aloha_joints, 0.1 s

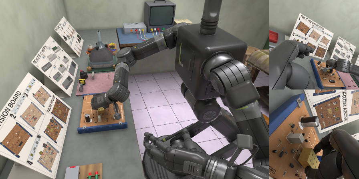R joints 70 8 -89 89 22 -109 62, 498 -51 51, 0 -58 -81, 100 0 0, 16, tips 15 24 124, 16 67 126, 6 44 67, -10 41 59, -22 40 54. L joints -22 37 61 122 121 -78 29, 277 352 281, 9 -96 -27, -99 -8 -7, 96, tips 15 12 123, 21 -106 124, 4 -106 125, -13 -107 122, -28 -104 102. Torso joints 264. Base. Camera 414 658 685, -11 -79 -60, -99 15 -1
[-0.386, 0.641, 1.062, 2.135, 2.120, -1.363, 0.503, 1.00, 0.015, 0.012, 0.123, 0.021, -0.106, 0.124, 0.004, -0.106, 0.125, -0.013, -0.107, 0.122, -0.028, -0.104, 0.102, 1.229, 0.137, -1.553, 1.545, 0.387, -1.907, 1.076, 0.17, 0.015, 0.024, 0.124, 0.016, 0.067, 0.126, 0.006, 0.044, 0.067, -0.010, 0.041, 0.059, -0.022, 0.040, 0.054, 0.264, 0.000, 0.000, 0.000]

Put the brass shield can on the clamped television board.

[-0.386, 0.641, 1.062, 2.135, 2.120, -1.364, 0.503, 1.00, 0.015, 0.012, 0.123, 0.021, -0.106, 0.124, 0.004, -0.106, 0.125, -0.013, -0.107, 0.122, -0.028, -0.104, 0.102, 1.226, 0.124, -1.559, 1.524, 0.375, -1.906, 1.083, 0.01, 0.016, 0.031, 0.123, 0.016, 0.060, 0.124, 0.006, 0.044, 0.066, -0.010, 0.041, 0.059, -0.021, 0.040, 0.055, 0.264, 0.000, 0.000, 0.000]
